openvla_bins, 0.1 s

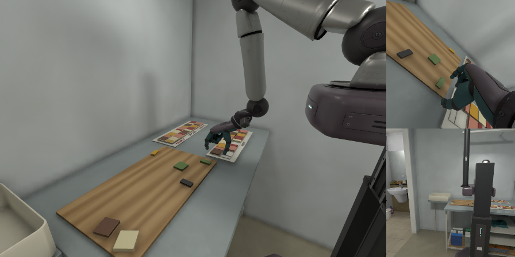R 95 87 721, -13 91 38, -93 -25 28, 39, tips 15 9 124, 15 84 125, 6 43 74, -10 40 66, -21 39 60. Base. Camera 1212, 2 -94 -35

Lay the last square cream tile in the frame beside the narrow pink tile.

117 133 113 128 124 125 105 128 128 128 128 128 128 128 128 128 128 128 128 128 128 128 128 128 128
